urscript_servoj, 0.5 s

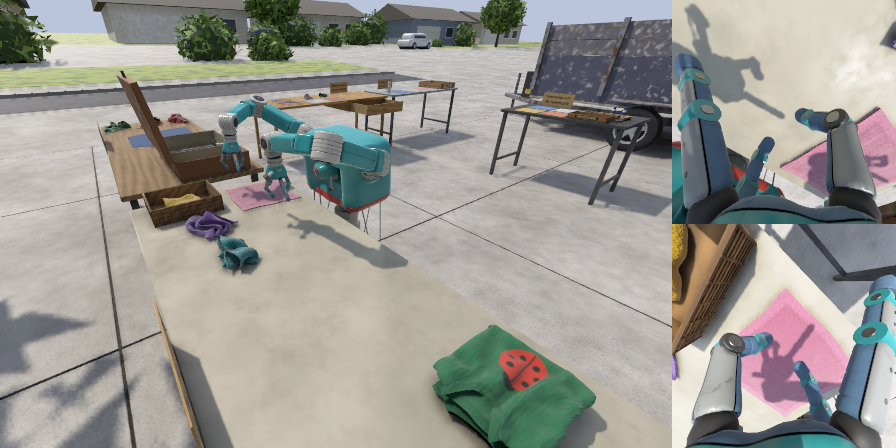R joints 117 84 -101 111 -69 81 50, 445 -332 132, 5 0 -100, -100 7 -5, 37, tips 0 -25 123, 96 0 108, 0 25 123, -96 0 108. L joints 114 43 -84 105 -66 82 80, 396 63 119, -4 0 -100, 100 -6 -4, 37, tips 0 25 123, 94 0 110, 0 -25 123, -96 0 108. Torso joints 299. Base. Camera 892 1174 640, -50 -72 -49, -82 58 -1
servoj([2.0450, 1.4623, -1.7604, 1.9349, -1.2082, 1.4142, 0.8690]) # right
rq_move(181) # right
set_thumb([0.000, -0.025, 0.123]) # right
set_index([0.096, 0.000, 0.108]) # right
set_middle([0.000, 0.025, 0.123]) # right
set_ring([-0.096, 0.000, 0.108]) # right
servoj([1.9958, 0.7545, -1.4722, 1.8335, -1.1466, 1.4306, 1.3900]) # left
rq_move(180) # left
set_thumb([0.000, 0.025, 0.123]) # left
set_index([0.094, 0.000, 0.110]) # left
set_middle([0.000, -0.025, 0.123]) # left
set_ring([-0.096, 0.000, 0.108]) # left
set_torso([0.299])
set_base([0.000, 0.000, 0.0000])

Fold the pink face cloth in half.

servoj([2.0165, 1.6186, -1.7729, 2.1562, -1.2359, 1.3993, 0.9342]) # right
set_ring([-0.097, 0.000, 0.108]) # right
servoj([2.0521, 0.4675, -1.4816, 1.6687, -1.1614, 1.3763, 1.4971]) # left
set_index([0.096, 0.000, 0.108]) # left
set_middle([0.000, -0.026, 0.123]) # left
